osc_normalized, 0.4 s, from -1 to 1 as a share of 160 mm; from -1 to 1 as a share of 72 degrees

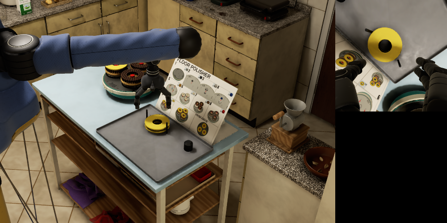R 695 -376 114, 0 1 -100, -44 90 1, 131, tips 0 -78 177, 15 76 178, -15 75 178. Base. Camera -885 -1337 1393, 71 40 -58, 49 -87 1

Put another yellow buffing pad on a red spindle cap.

[-0.124, -0.208, -0.204, 0.001, 0.004, -0.055, -0.72, 0.000, 0.000, 0.000, 0.000, 0.000, 0.000, 0.000, 0.000, 0.000, 0.000, 0.000, 0.000]
